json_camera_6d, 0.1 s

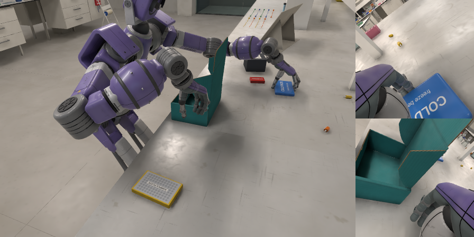R 43 -23 838, -5 86 51, 75 -31 59, 40, tips 15 20 124, 21 74 125, 4 74 125, -12 75 122. L 538 -158 1245, 2 84 55, -96 -14 25, 85, tips 16 3 125, 21 -97 126, 4 -97 125, -12 -97 122. Base. Camera 1479, -2 -83 -55
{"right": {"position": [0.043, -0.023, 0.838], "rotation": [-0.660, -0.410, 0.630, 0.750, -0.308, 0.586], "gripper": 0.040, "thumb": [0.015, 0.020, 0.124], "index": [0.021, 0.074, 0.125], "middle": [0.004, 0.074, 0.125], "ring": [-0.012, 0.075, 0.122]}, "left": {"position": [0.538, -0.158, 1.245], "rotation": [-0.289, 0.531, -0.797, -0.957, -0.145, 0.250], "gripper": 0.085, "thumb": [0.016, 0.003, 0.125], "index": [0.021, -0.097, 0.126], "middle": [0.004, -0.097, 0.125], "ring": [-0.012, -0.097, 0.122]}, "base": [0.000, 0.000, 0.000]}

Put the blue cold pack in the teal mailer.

{"right": {"position": [0.043, -0.023, 0.838], "rotation": [-0.660, -0.410, 0.630, 0.750, -0.308, 0.586], "gripper": 0.040, "thumb": [0.015, 0.019, 0.124], "index": [0.021, 0.074, 0.125], "middle": [0.004, 0.075, 0.125], "ring": [-0.013, 0.074, 0.121]}, "left": {"position": [0.536, -0.190, 1.224], "rotation": [-0.287, 0.529, -0.798, -0.958, -0.143, 0.250], "gripper": 0.071, "thumb": [0.016, -0.029, 0.126], "index": [0.020, -0.079, 0.127], "middle": [0.004, -0.087, 0.125], "ring": [-0.012, -0.092, 0.122]}, "base": [0.000, 0.000, 0.000]}
